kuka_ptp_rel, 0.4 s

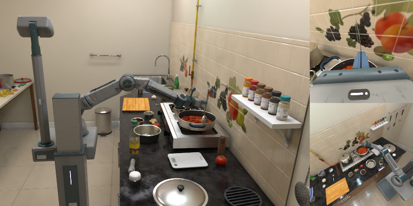R joints 93 55 -2 60 112 31 61, 104 -865 304, 40 -89 -21, -91 -41 -1, 1. Torso joints 581. Base. Camera -1566 -273 861, 94 -14 -31, -14 -99 3

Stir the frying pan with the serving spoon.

PTP_REL {A1 -3.21, A2 -12.02, A3 -1.55, A4 23.95, A5 17.14, A6 5.55, A7 -18.70}
GRIP(0.0)
